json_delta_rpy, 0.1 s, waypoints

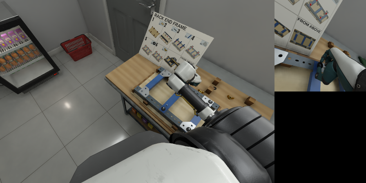R 324 -498 85, 0 0 -100, 7 -100 0, 9, tips 18 30 107, 18 63 108, 7 45 65, -10 41 58, -21 41 52. Base. Head -26 57. Camera 53 -36 709, 48 -23 -84, -44 -90 0

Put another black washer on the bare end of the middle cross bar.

{"arm": {"position": {"x": -0.8, "y": 0.3, "z": -0.4}, "rotation": {"roll": -0.1, "pitch": 0.0, "yaw": 0.5}, "grip": 0.00, "thumb": {"thumb_x": 0.4, "thumb_y": 2.4, "thumb_z": -1.8}, "index": {"index_x": 0.8, "index_y": -4.8, "index_z": -2.1}, "middle": {"middle_x": 0.0, "middle_y": -1.0, "middle_z": 1.3}, "ring": {"ring_x": -0.1, "ring_y": 0.2, "ring_z": -0.1}, "little": {"little_x": 0.3, "little_y": 0.0, "little_z": -0.1}}, "base": {"forward": 0.6, "left": 0.0, "turn_left": 0.1}, "head": {"pan": 0.0, "tilt": -0.2}}
